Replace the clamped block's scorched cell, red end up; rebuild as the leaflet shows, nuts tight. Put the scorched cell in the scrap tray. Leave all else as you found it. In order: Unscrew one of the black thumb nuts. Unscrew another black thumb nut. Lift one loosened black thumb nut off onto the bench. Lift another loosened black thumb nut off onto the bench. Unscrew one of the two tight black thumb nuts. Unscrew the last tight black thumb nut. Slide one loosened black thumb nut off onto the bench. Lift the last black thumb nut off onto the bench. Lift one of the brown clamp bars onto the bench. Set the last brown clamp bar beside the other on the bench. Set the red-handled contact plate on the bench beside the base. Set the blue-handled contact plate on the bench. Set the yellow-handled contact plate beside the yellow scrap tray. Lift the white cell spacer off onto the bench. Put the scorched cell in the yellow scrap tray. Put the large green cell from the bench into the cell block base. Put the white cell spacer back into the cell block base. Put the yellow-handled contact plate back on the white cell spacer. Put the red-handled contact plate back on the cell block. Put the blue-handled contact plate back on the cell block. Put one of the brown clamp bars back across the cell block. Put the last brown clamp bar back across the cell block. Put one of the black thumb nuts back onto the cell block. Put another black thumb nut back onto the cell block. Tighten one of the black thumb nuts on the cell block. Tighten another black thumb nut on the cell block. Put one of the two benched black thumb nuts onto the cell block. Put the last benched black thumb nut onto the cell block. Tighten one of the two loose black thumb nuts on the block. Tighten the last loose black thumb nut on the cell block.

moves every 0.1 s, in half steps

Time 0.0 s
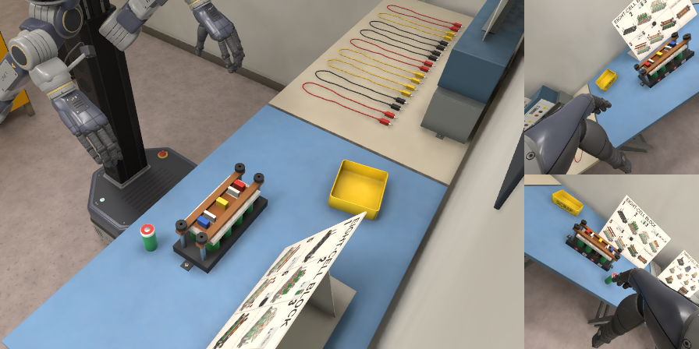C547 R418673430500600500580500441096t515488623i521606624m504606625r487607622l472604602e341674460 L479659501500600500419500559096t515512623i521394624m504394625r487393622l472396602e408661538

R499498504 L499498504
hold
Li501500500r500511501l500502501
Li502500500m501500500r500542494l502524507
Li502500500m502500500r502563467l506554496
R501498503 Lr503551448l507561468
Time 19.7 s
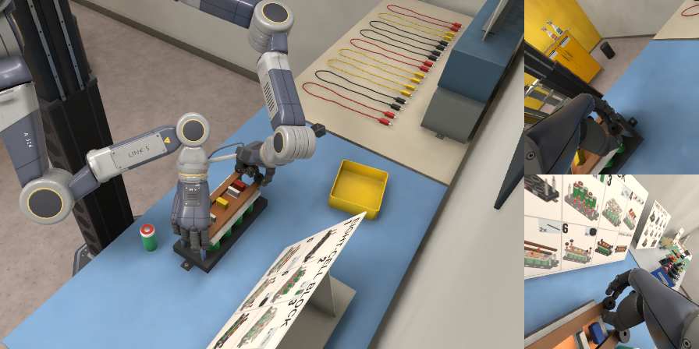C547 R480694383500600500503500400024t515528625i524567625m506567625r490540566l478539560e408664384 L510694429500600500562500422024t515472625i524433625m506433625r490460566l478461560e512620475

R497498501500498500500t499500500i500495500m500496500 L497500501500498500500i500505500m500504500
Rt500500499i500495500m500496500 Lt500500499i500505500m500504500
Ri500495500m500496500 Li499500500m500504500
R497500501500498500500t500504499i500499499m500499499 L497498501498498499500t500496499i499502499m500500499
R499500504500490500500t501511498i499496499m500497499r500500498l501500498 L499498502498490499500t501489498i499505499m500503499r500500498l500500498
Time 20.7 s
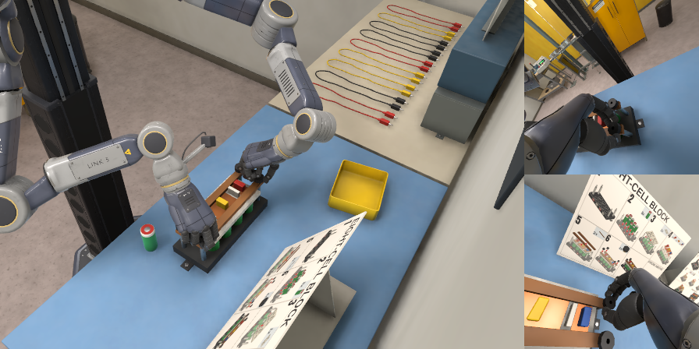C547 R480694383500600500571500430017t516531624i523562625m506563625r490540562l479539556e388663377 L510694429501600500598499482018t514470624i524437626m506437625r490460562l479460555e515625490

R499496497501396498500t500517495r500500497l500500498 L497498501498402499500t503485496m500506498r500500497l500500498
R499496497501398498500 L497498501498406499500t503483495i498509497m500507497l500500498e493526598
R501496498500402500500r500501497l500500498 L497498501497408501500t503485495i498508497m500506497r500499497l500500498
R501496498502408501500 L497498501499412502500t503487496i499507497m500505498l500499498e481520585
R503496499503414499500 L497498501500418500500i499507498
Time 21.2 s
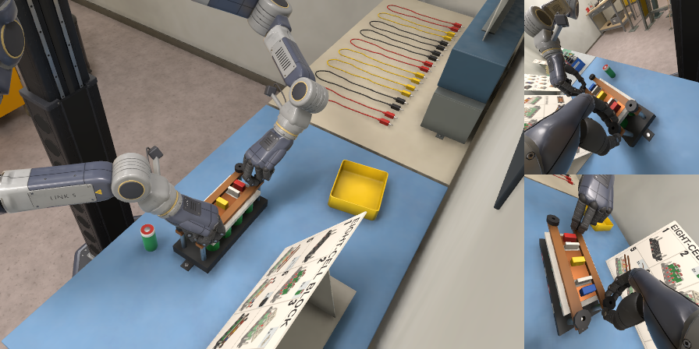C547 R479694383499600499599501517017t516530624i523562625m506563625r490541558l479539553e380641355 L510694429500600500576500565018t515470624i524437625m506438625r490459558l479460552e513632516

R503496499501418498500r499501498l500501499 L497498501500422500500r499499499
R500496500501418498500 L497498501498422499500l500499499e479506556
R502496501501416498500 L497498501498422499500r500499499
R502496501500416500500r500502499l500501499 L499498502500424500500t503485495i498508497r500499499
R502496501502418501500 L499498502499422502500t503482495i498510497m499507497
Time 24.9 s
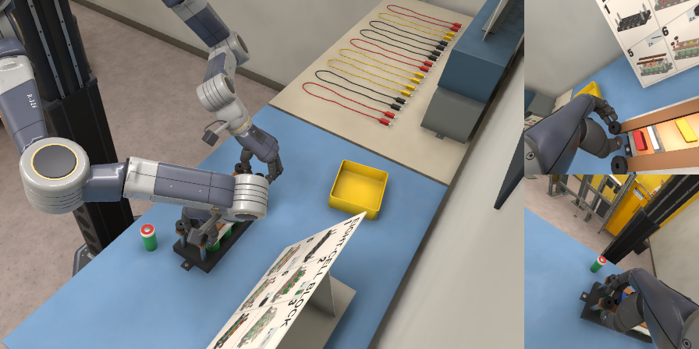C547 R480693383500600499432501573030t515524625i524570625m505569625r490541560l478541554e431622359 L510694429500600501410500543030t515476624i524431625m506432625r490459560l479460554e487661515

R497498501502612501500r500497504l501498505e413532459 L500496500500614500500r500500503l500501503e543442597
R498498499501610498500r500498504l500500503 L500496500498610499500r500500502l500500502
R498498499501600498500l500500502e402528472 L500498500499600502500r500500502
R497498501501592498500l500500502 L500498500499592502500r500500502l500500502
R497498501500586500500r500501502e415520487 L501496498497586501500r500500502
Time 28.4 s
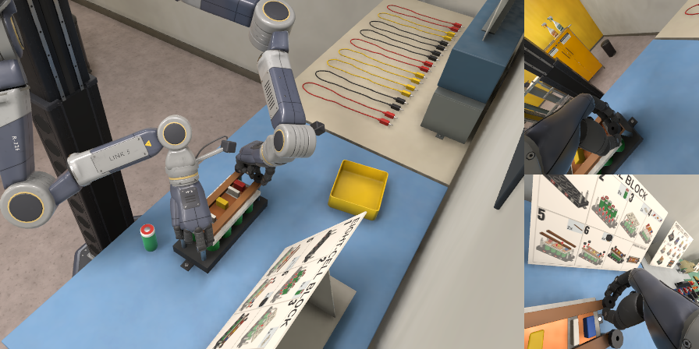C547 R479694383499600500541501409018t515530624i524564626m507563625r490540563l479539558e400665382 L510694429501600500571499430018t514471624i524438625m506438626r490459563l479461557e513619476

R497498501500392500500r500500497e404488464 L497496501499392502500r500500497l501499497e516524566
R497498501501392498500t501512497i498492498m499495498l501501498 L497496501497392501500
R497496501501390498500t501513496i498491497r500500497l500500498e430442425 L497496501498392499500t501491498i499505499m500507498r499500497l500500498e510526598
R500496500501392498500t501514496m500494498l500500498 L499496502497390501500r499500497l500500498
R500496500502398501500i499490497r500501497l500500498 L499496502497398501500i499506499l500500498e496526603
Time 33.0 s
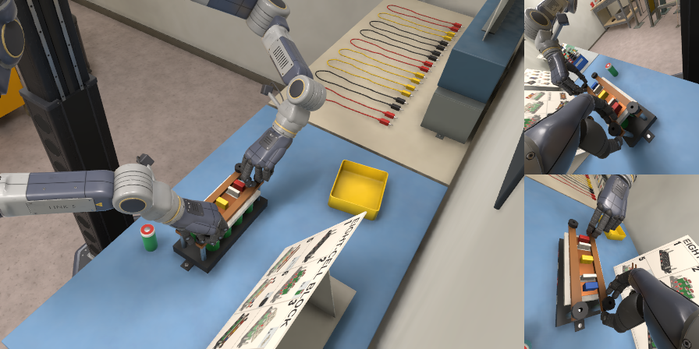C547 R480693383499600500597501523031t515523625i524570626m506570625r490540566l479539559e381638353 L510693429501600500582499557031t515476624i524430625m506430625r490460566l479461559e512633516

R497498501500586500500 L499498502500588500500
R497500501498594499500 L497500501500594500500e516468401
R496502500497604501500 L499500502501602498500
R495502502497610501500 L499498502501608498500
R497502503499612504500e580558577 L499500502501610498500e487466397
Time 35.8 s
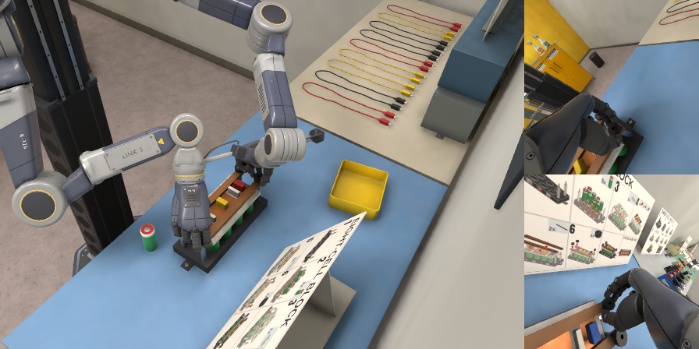C547 R480694382500600500513500401020t515527624i524561626m506562626r490540566l479539559e406663382 L510694429500600500548500412020t515472625i524438626m506436625r490460566l479461559e511620474

R499498504500452500500t502518495i498491497m500495497r500500497l501500497 L497498501500452500500t501487497i499505498m500504498r500500497l501500497e505504515
R497498503501412498500i498490497m500493497r500500497e415502477 L497498501498412499500t501485495i498507497m500506497
R496498500501392498500t502515496r500500497l501501497e399488462 L497498501497392501500t502486496m500507497r500500497l501499497
R497498501500388500500t501515496r500500497 L497496501499388502500i498508497r500500497l501500497
R498496499500388500500i498490497r500500497l500500498e427442426 L497496501500388500500i499508498l500500498e509532595
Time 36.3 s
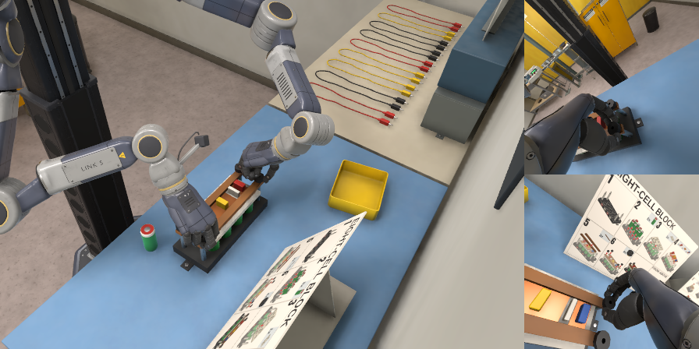C547 R479694383499600500579500439017t515530624i524562626m506563625r490540561l479540555e386661374 L510694429500600500596500472018t515469624i524438625m506436625r490460562l479461555e514625488

R499496497501388498500r500500497l500500498 L497496501500390500500r500500497l500500498
R501496498503396499500 L497496501497398501500l500500498e494530602
R501496498503406499500r500501497l500501498 L497496501498406499500r499500497l500499498
R500496500501412498500 L498496499500410500500
R500496500501416498500 L498496499499414502500e478520577
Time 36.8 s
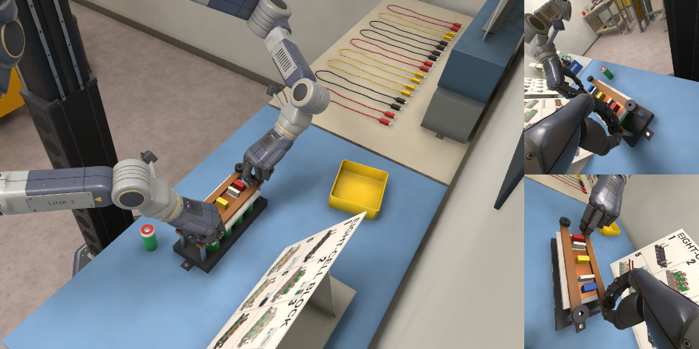C547 R480694383500600499596501529017t515530624i524561626m506563625r490541557l479540552e380638353 L510694429500600500578499562018t516470624i524439626m507436625r490460558l479460552e512634515

R500496500500416500500r499501499l500501499e544468478 L498496499498416499500r500499499l500499499
R500496500502414501500 L498496499498414499500
R499496502502412501500 L500496500498414499500
R499496502501414498500r500501499 L500496500500416500500r500499499l500499499
R499496502501418498500e579480500 L500496500500418500500
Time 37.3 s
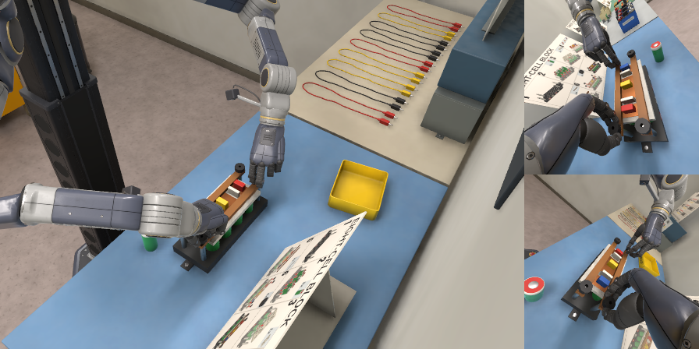C547 R480693383500600500545500589017t515530624i524561626m506563625r490542557l478541551e395633350 L510693429500600500510500600018t516470624i524439626m507436625r490459557l478459551e505637531

R500496500500416500500 L499498502500416500500
R500496500500412500500 L501498503500412500500r500499499
R498498499500406500500e599472522 L500498504500404500500
R498498499498398499500 L499500504501396498500
R498498499498390499500e602466540 L499500504501390498500
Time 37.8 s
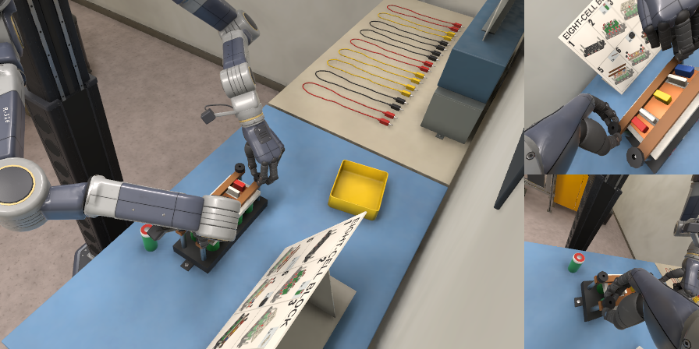C547 R480693383500600500460500592017t515530624i524561626m506563625r490542556l478541551e420626354 L510693428499600500430500572018t516470624i524439626m507436625r490458556l478458551e491655526

R498498499500388500500 L497498503501386498500
R498498499498386499500e579470545 L497500501503384499500e481532384
R498498499498386499500 L499500502503384499500
R498498499499412502500 L499498502501412498500
R498498499499458502500t501512497i498491497r500501499 L499498502501458498500
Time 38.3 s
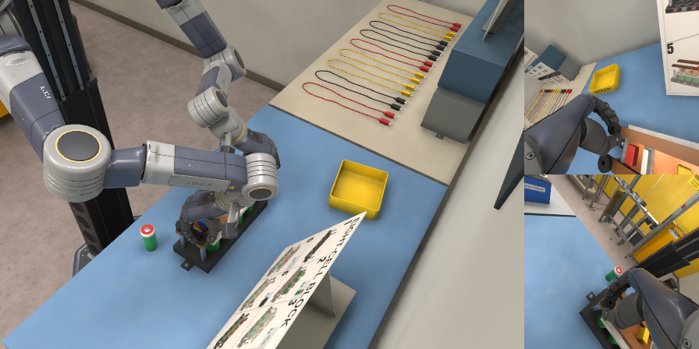C547 R480693383500600501401500516017t514530624i524561626m506563626r490542556l478541551e438619364 L510694428500600499402500479017t516470624i524439626m507436625r490458556l478458551e485663499

Rt502514496i498490497
Rm500492497
hold
Rt501508498i499495498m500496498 Lt501493498i499504499m500503499
Rt500499500i500501500m500501500 Lt500501500i500500501m500501500
R497498501501506498500t500498500i500502500m500502500 L499498504500504500500t500501500i500498500m500498500
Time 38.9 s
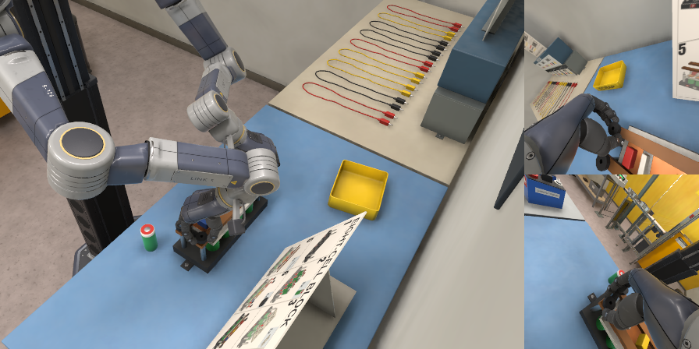C547 R480693383499600500401499511019t513529625i525562626m506564626r490543556l478541551e439619365 L510693429500600500403500474020t516472624i525438626m507436625r490458556l478458551e485663497

R497498501501510498500t500497500i500503500m500503500 L497498503500510500500t500502500i500497500m500497500
R497500501500536500500t500497500i500503500m500503500e492502493 L496500500500536500500t500503500i500496499m500496500e505500532
R499500502500578500500t501494500i500508500m500506500r500499502l500499502 L497500501500576500500t499505500i500493499m500496500r500501502l500501501
R499498502500604500500t501497500m500504500r500498506l500499504 L499498504502604501500t499503500r500503503l501503503e500496603
R497498503500612500500t501498500i499504500r500499504l500499503 L499498504500614500500i499496500r500501506l500501504e513476609
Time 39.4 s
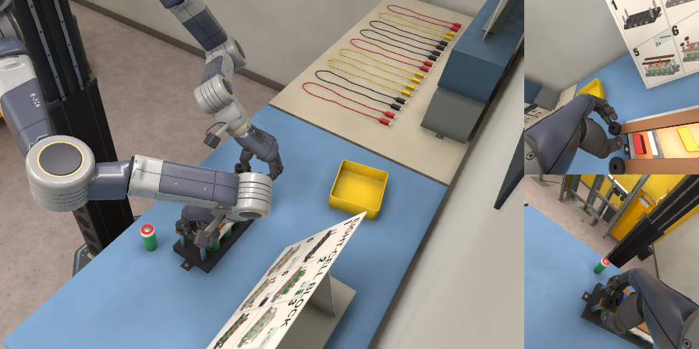C547 R480693382500600500426500567032t514523625i525570626m506570626r490541559l478540554e432622360 L510693429500600501406500535031t515476624i524430625m507431625r490460558l478460553e485663512

R497498503500614500500i499501500r500497504l501499505 L499498502500614500500i499499500r500501504l500501503
R497498501501612498500t501500500i499499499r500498504e404530460 L499496502500612500500r500500503l501501506e553434586
R497498501501606498500l501499504 L500496500499606502500r500500502
R499498502501596498500l500500502e404526477 L501498498499598502500r500500502
R499498502501590498500m501500500r500500502 L501496498497590501500r500500502
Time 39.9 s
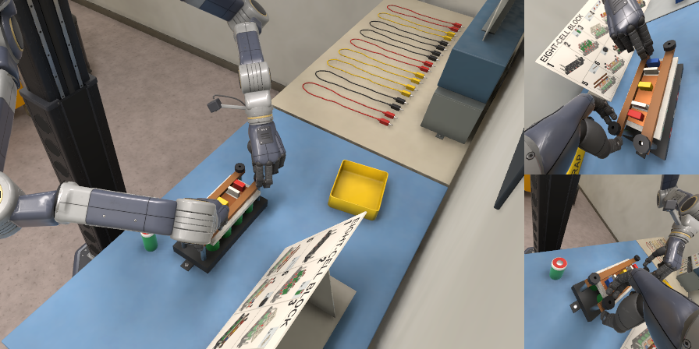C547 R480693383500600499516501599031t515523625i523569625m506570626r490539564l479539559e407630351 L510693429501600501479499598031t515476624i524430625m507431625r490460563l479461559e499645532

R497498503500586500500r500501501l500500501e415518492 L500496500497586501500r500500502
R497498503500584500500r500501501 L498496499497584501500r500500502e539456476
R499498502500584500500r500501501 L499496497499584502500
R499498502500586500500 L496496499499586502500
R499498502501584498500e446522512 L498498499497586501500
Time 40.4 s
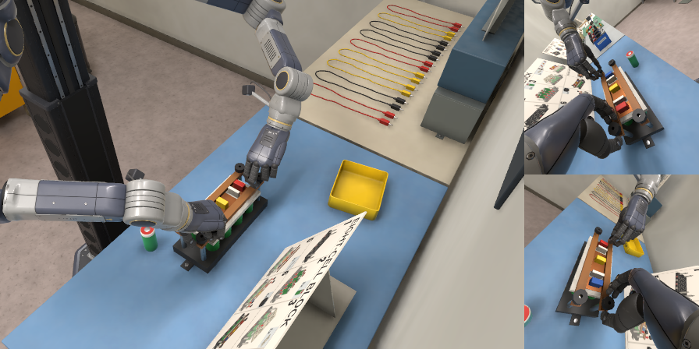C547 R480693383499600499582501557031t515523625i523569625m507570626r490540566l479539560e386633350 L510693429500600500556500583031t515476624i524430625m507431625r490460566l479461559e509634525

R497498501501584498500e455544528 L500498500500586500500
R497498501500584500500 L499498502500586500500
R498500499500586500500 L497498501500588500500
R496502499500592500500 L499500502500592500500e516470401
R496502500497602501500 L500500500500600500500
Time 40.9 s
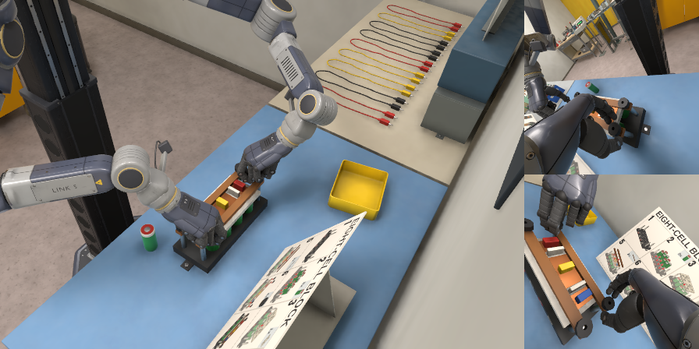C547 R480693382500600501597500477031t515523625i523569625m507570626r490540566l479539560e379649362 L510693429500600500599500512031t515476624i524430625m507431625r490460566l479461559e515629502

R497502503497608501500 L500498500501606498500
R497502503499612502500e574568581 L497500501501610498500e490468396
R495502502499614504500 L499500504501612498500
R497504503499612504500e605516544 L501500503501612498500e484470423
R497504503499600504500 L499500502501600498500
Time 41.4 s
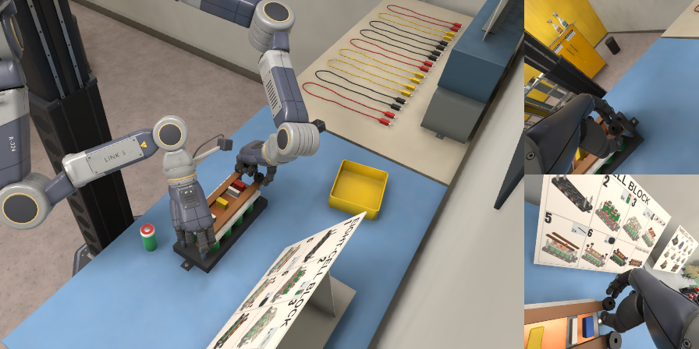C547 R480693382501600501529500404031t515523625i523569625m507570626r490540566l479539560e398664381 L510693429500600500561500421031t515476624i524430625m507431625r490460566l479461559e513620477

R497500501497560503500 L499500502500558500500
R497500503499520502500 L497500501500518500500
hold
hold
hold
Rt500501500m500498500 Lt500499500
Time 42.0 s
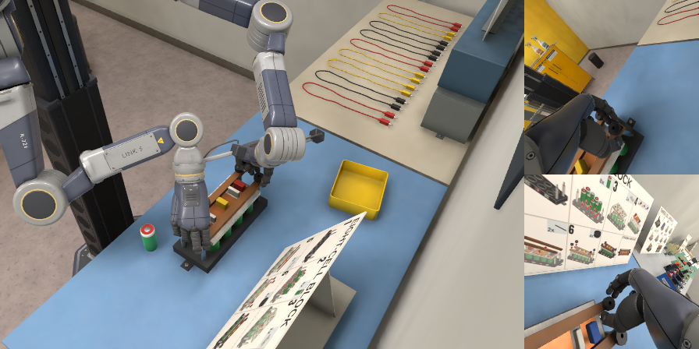C547 R480693383500600500512500401031t515523625i523569625m507570626r490540566l479539560e406664383 L510693428500600500547500412031t515476624i524430625m507431625r490460566l479461559e512619474

Rt500506500i500496500m500494500 L499500504t500495500i500504500m500504500
R497500503497500501500
Rt500505500i500496500m500494500 Lt500495500i500504500m500504500
R497500501500498500500t500500499i500496500m500494500 Lt500496500i500504500m500504500
Ri500496500m500496499 L497500501502498501500t500501500i500504500m500504500
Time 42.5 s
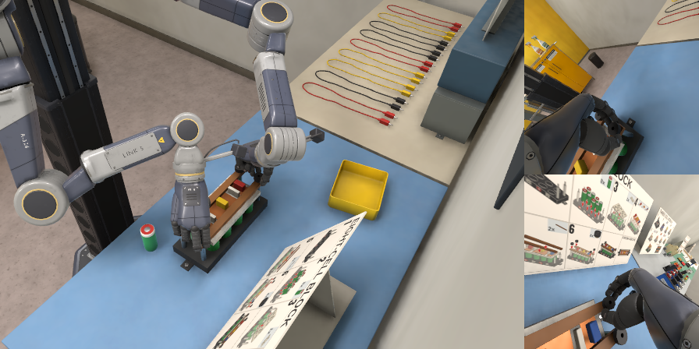C547 R479693383500600499512500401021t515528625i523565625m507563626r490540566l479539560e406664383 L510694429500600500547500412022t515472625i524435625m507435625r490460566l479461559e512619474

Rt500499500i500496500m500499499 Li500504500m500502500
R499498504500498500500i500495500 L497500501500498500500i500502500m500499500
R498498506500490500500t500505499i500499499m499496498l500500499 L499498502498490499500t500493498m499502499
R499498504500452500500t500509498i499497499m499493498r500500497l501500497e459502485 L499498502498452499500t501487497i499504498m499505498r500500497l500500498
R497498503500412500500t501512497i499495498m499492497e419500472 L497498501500412500500t501490498i499503499m500505499l501500497e511516540
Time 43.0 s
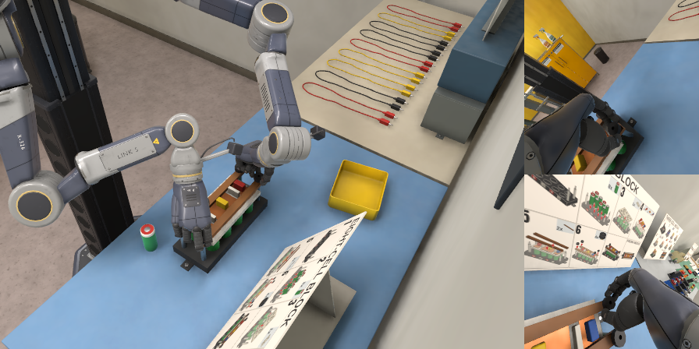C547 R480694383499600500528500404019t516528624i524563625m506562625r490540565l479539559e401664382 L510694429500600500561500421019t514471624i524437625m506437625r490460565l479461559e512620476

R497498503500392500500t500509498m500493498r500500497 L497498501500392500500t502490498i499504499m500504499r500500497
R497496501500386500500t499510497r500500497l501500497e408468449 L497498503500388500500t502489497i499505498m500505498r500500497l501499497e516526583
R497496501502386501500t499511497i499494498m500493498 L497498503498388499500i499506498r500500497
R498496499502390501500t499512497m500492497r500500497e450422411 L497498503498390499500t502488497i499506498r500500497l500500498e503530606
R500496500503398499500i499493498r500500497l500500498 L497496501500398500500t503486496m500505498r500500497l500500498
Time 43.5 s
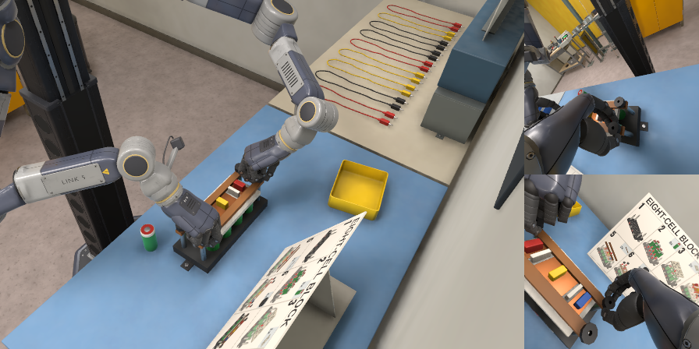C547 R480693382499600499597501477018t517529624i523562625m506562626r490540561l480539555e380653366 L510694428501600500599499514018t514470624i523437625m506438625r491460560l479461555e515628500

R499496502503406499500l500500498 L497496501500406500500l500500498
R499496502502410501500i499494498r500501497 L497498503498410499500r499499498l500499498e482524589
R499494502502414501500t499512497l500501498 L497498503498414499500
R499494502503416499500 L497496501500416500500e479512569
R497496501503414499500 L497496501500414500500i499507498r500499499l500499499
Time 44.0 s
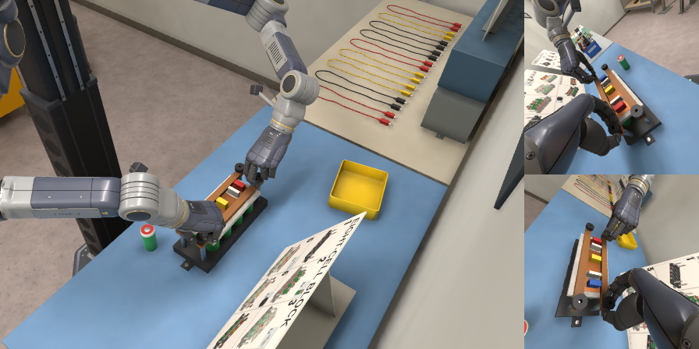C547 R480693383499600499582501558018t516529624i523562625m506562626r491541557l479540552e385634350 L510693428500600501555499584018t515470624i524437625m506437625r490459557l479460552e510633523

R497496503502414501500t498512496r499501499l500501499 L497496501498414499500
R497496501502416501500 L497498501498416499500e467530537
R497496501502416501500 L499498502500418500500r500498499l500499499e458548521
R497496501500414500500r500502499l500501500 L499498502500416500500
R498496499500412500500 L499498502500412500500
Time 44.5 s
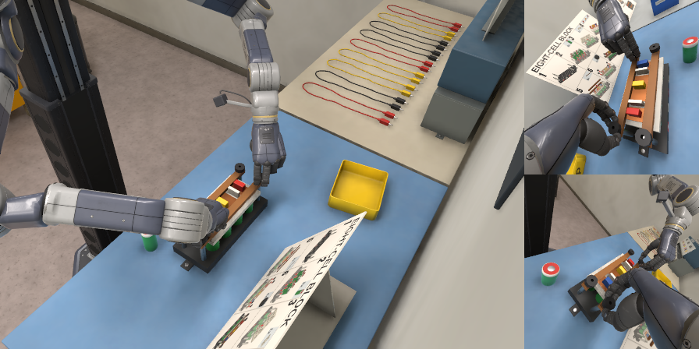C547 R480693383499600500514501599018t515529624i523562625m506562626r490542556l478541551e404631351 L510693429500600500478500598018t515470624i524437625m506437625r490457556l478458551e500643532

R498498499500406500500 L499498504500404500500
R498498499500398500500e607464529 L497500503501396498500
R498498499500390500500 L497500503501390498500
R498498499500388500500 L497500503503386499500e466550398
R498498499498386499500 L497500501503384499500
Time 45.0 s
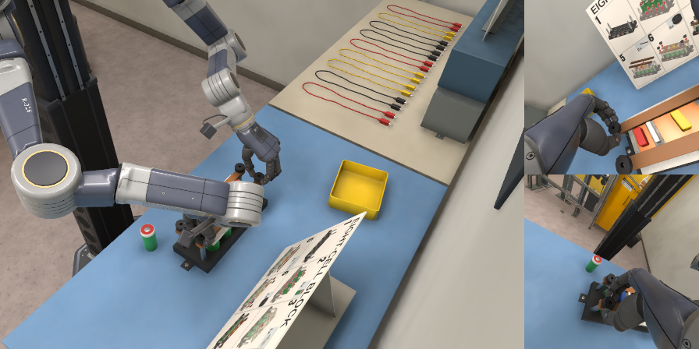C547 R480693383500600500433500574018t515529624i523562625m506562626r490543555l478542551e430623359 L510693429499600499411500546018t515470624i524436625m507437625r490457556l478458551e485662515

R498498499498386499500e562470540 L500500500503384499500e504504380
R498498499499412502500 L497500501503410499500
R498498499499458502500 L497498501503456499500
Rt501512497i500496499m499491496
L499500502
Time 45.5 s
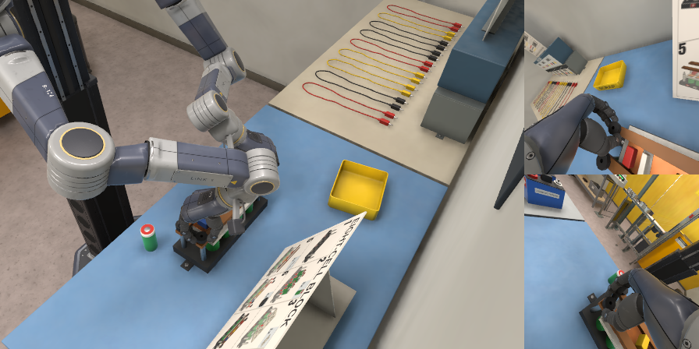C547 R479693383499600500401499510018t514529624i523561625m506562626r490543555l478542551e439619365 L510693429500600500403500474018t515470624i524437625m506438625r490457556l478458551e485663497

hold
Rt500506498i499498499m500495498 Lt501493498i499503499m500503499
Rt500501500i499500500m501500500 Lt499500500i500500501m500500501
R499498502500504500500t500499500i500502500m501502500 L499498502500504500500t500501500i500498500m500498500
R499498502500508500500t500498500i500503500m500503500 L497498501500508500500t500502500i500497500m500497500
R497498501501534498500t500496500i500504500m500503500 L497500501500534500500t500503500i500496500m500496500
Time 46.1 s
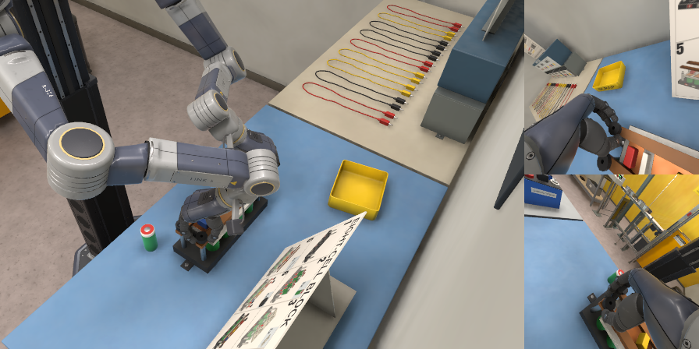C547 R480693383499600500401499514022t514527624i524563625m506564626r490543555l478542551e439619365 L510693429500600500403500477022t515472624i524435625m507436625r490457556l478458551e485663498

R497498501499576497500t500496500i500505500m500507499r500499502l500499501e470514478 L497500503500578500500t500503500i500497500m500496500e497504576
R497498503498604499500t501498500i500505500m500505499r500496503l501497503 L497498503500606500500m500497500r500501501l500501501
R499498504500614500500r500499505l500499504e434526460 L499498504500612500500t500502500i500499500m500497500r500501502e509482608
R499498504501614498500r500499504l500499503 L499498502500612500500i500499500r500502506l501502505
R497498501501610498500r500500507l500501504e406530461 L499498502499612502500i500499500r500501504l501501504e553434586
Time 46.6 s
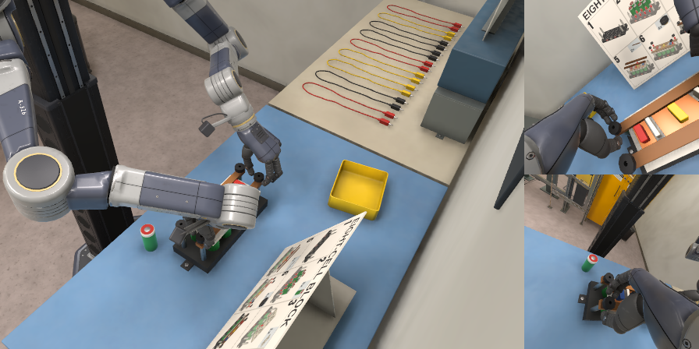C547 R480693383499600499451501587031t515524624i523569625m506570625r490541560l478540555e423626356 L510693429501600501422500563030t514475624i524432625m507431625r490459558l478459553e487660522

R497500501501606498500r500499505l501499504 L500496500499608502500i500499500r500503504l501501506
R499498502501600498500r500500504l501499504 L500496500499600502500r500502503
R499498502501594498500e407524487 L500496500499594502500r500501503l500501504
R497498501500590500500 L500496500497590501500l500500502
R497498501500588500500 L499496497497588501500r500499501l500500501e540458472
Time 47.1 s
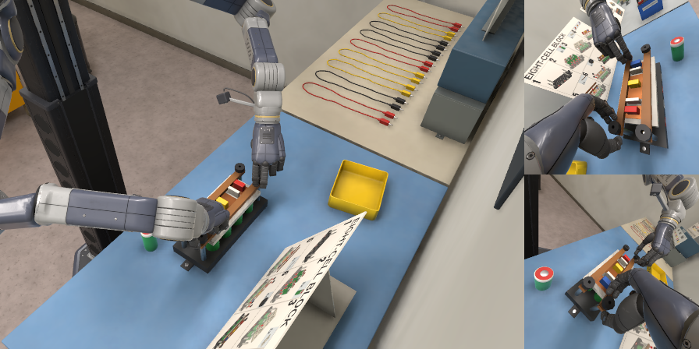C547 R480693383499600499541501591031t515524624i523569625m506570625r490540566l479539559e397633350 L510693429501600501505499600031t514476624i524431625m507430625r490461564l479461559e505637531

R497500503498588499500 L499498497499588502500r500499501
R497498501498588499500 L496498499499590502500r500499501
R499498502501584498500 L498496499499586502500r500500501
R499498502501582498500 L497498501499582502500
R497500501500582500500 L499498502500584500500e526476420
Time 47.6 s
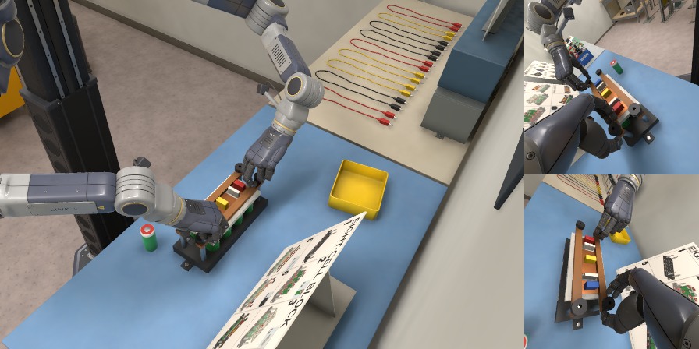C547 R480693383499600499595501532031t515524624i523569625m506570625r490540566l479539559e381637352 L510693429500600500576500565031t514476624i524431625m507430625r490460565l479461560e512634516

R497500501500586500500 L499498502500588500500
R496500500498594499500 L500498500500592500500e516468399
R496500500498602499500 L497500501500600500500
R496502500497610501500 L499500502500608500500
R497502503497614501500e580564577 L499500502500612500500e488466395
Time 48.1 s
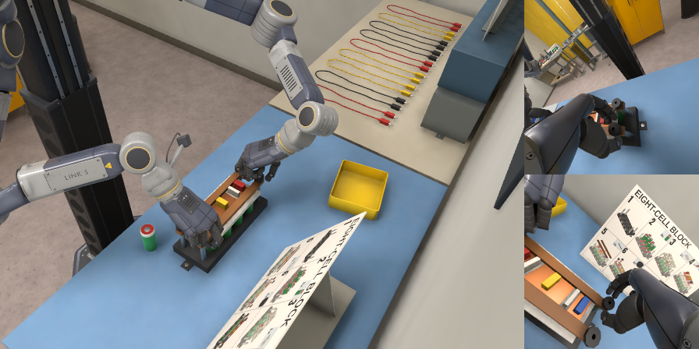C547 R480693383500600500583500445031t515524624i523569625m506570625r490540566l479539559e384658370 L510693429500600500598500478031t514476624i524431625m507430625r490460566l479461560e515626490

R497502503497614501500 L499500502501614498500
R497504501499614504500e608516547 L499500502501614498500e483470425
R497504503499594504500 L499502502501592498500
R497500503497548501500 L499500502501546498500
R497500503499514502500 L499500504500512500500
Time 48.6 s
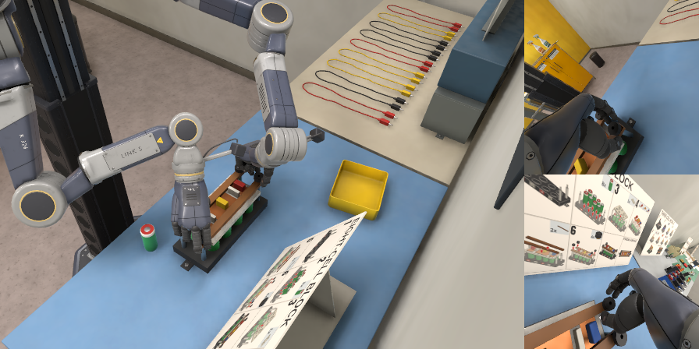C547 R480693383501600499513499401031t515524624i523569625m506570625r490540566l479539559e406663382 L510693429500600500548500412031t514476624i524431625m507430625r490460566l479461560e512619474

hold
hold
R497500501t500504500i500497500m500496500 L497498501t501496500i500505500m500505500
hold
R497500501500498500500i500497500m500496500 Lt500496500i500505500m500505500
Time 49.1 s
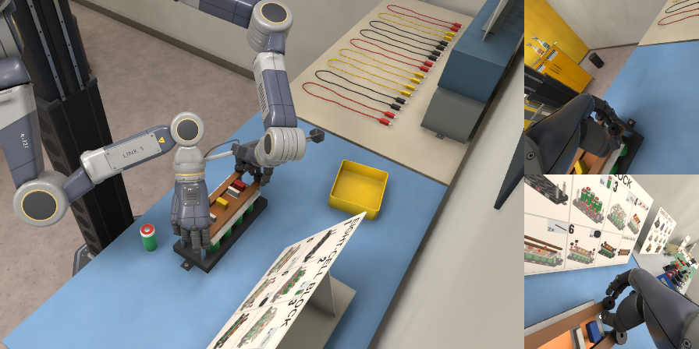C547 R479693383500600500512500401026t515526624i523567625m506567625r490540566l479539559e406663382 L510693429500600500547500412025t515473624i524434625m507434625r490460566l479461560e512619474

Rt500503500i500497500m500496500 Lt500501500i500505500m500505500
Rt500503500i500497500m500496500 L497498501500498500500i500505500m500505500
R497498501500498500500i500497500m500496500 Li500505500m500505500
Rt500498500i500496500m500495500 L497500501500498500500t500496499i500501499m500501499
R497498501500490500500t500501500i500501500m500499500 L498500499501490498500t501491498i499503498m499503498r500499499l500500498
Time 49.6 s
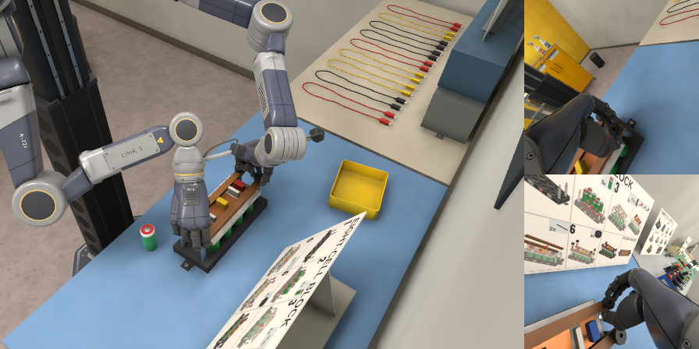C547 R479693383500600500513500401020t515528624i524564625m506563626r490540566l479539559e406663382 L510693429500600500548500413021t515474624i524439626m507438626r490460566l479461560e512619474

R497498503500450500500t500507498i500498499m500498498r500500499l500500499e458500482 L500498500499450497500t501486497i499505498m499505497r500500497
R497500503502408501500t501513497i499496498m500496497r500500497l500500497 L497498501498408499500t501486497i499507498m499507497l501500497e513518545
R497498501502388501500l501500497e401484457 L497496501497390501500t501490498m500507497r500500497
R497496501500386500500i499494499r500500497e409462440 L497496501499386502500t501492498i499506498r500500497l501499498
R500496500501388498500t500511497i499493498m500495498r500500497l501501498 L497498501500386500500t501493498i499505499m500506498l501499498
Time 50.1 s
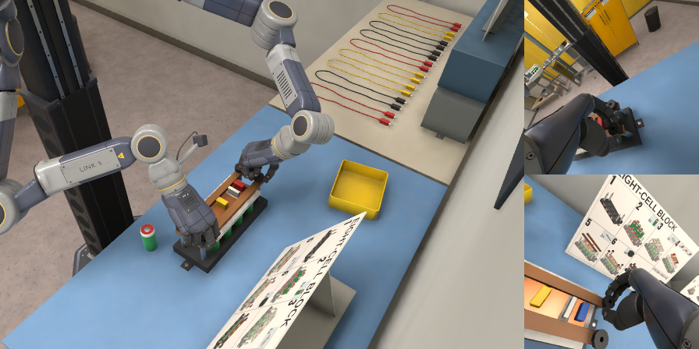C547 R479693383499600500581501441018t516531624i524565625m506562624r490540563l479539556e386660372 L510693429500600500597500474018t515471624i524439625m506438625r491460562l479460556e515625488

R500496500503390499500m500494498l501501498e453416414 L497498501500390500500r500500497l500500498e501532607
R500496500503398499500i499493498r500500497l500500498 L499496502498398499500i499504499m500505498l500500498
R501496503503406499500r500500497l500500498 L499496502498406499500r499499497l500500498
R501494503502412501500 L499498502498412499500e480522587
R500494504500414500500r500501497l500501498e535446464 L499498502498414499500l500499498
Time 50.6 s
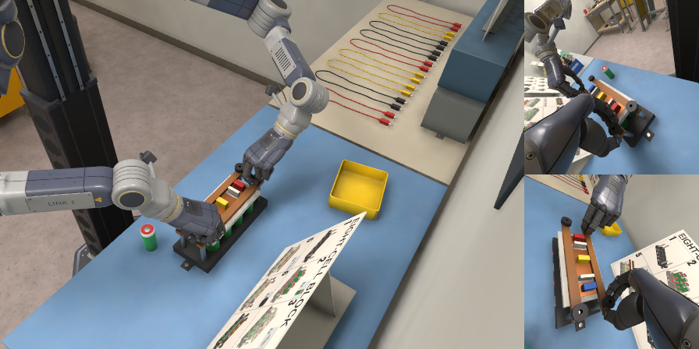C547 R479693382498600499595502531017t515531624i523565625m506562625r490540559l479540553e381636352 L510693428501600500577499563019t515472624i524439625m507438625r490459558l479460553e512633516

R500496504503416499500 L499498502500416500500
R498496506503414499500 L499496502500414500500r500499499
R498496506503412499500r499501499l500501499 L499496502498414499500l500499499
R498496506502414501500 L499498502498416499500t501490498i499505498m499506498r500499499
R496496505500416500500e583480501 L500498504500418500500t501489497i498506498r500498499
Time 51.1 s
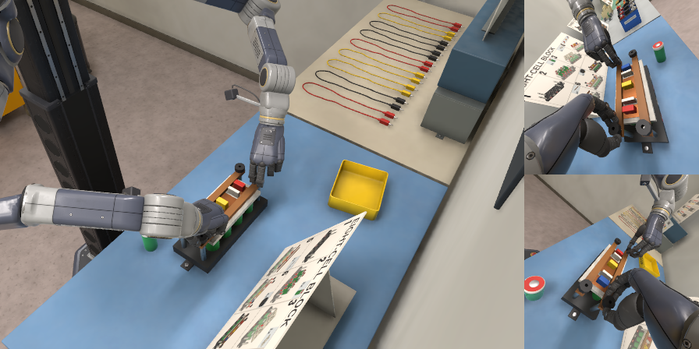C547 R480693383499600500544501590017t514531624i523564625m506562625r490542557l478541551e396633350 L510693428500600500508500600019t515472624i524439625m507438625r490458556l478458551e505637531

R497496503500416500500t502511497r500502499 L499498504500416500500t502487497m499507497
R497496503500412500500 L500498504500412500500
R495498502499404502500e602472523 L500498506501404498500t502488497i499507498
R495498502499394502500 L498500506501394498500t501489497
R496496500499388502500e604468543 L496500505501388498500
